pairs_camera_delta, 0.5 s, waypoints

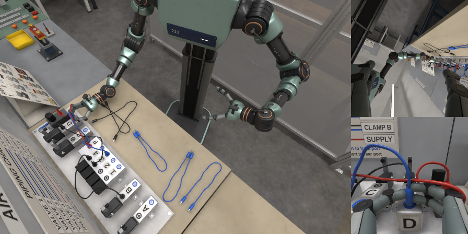R -545 3 1006, -68 64 -36, -74 -61 29, 6, tips 0 -13 129, 12 9 130, -12 11 131. L 169 -62 876, -76 -32 57, -46 88 -11, 126, tips 0 75 145, 12 -74 147, -12 -74 147. Base. Camera 1780, 2 -51 -86

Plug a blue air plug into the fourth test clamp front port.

R: position x=+4 y=+7 z=+21 rotation rx=+0.5 ry=+0.6 rz=-0.5 grip=-6 thumb thumb_x=+0 thumb_y=+18 thumb_z=-13 index index_x=+0 index_y=-14 index_z=-10 middle middle_x=+0 middle_y=-16 middle_z=-10 | L: position x=+0 y=+0 z=+0 rotation rx=+0.1 ry=+0.1 rz=+0.0 | base forward=+0 left=+0 turn_left=+0.0
